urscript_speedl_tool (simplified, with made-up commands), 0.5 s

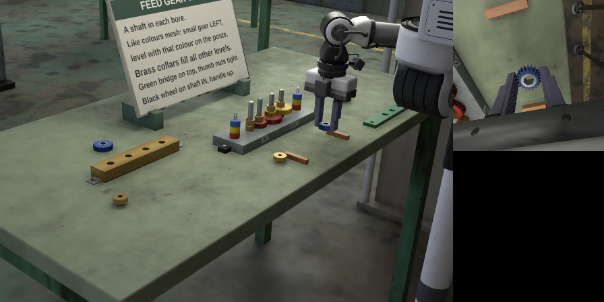R 254 527 1340, 0 100 0, 77 0 -64, 31. Base. Camera 1411, 2 41 91, 100 -4 0

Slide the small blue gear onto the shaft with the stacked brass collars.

speedl(in_tool([-0.080, -0.182, -0.095, 0.00, 0.00, 0.06]), a=5)
rq_move(205)
set_base([0.000, 0.000, 0.000])
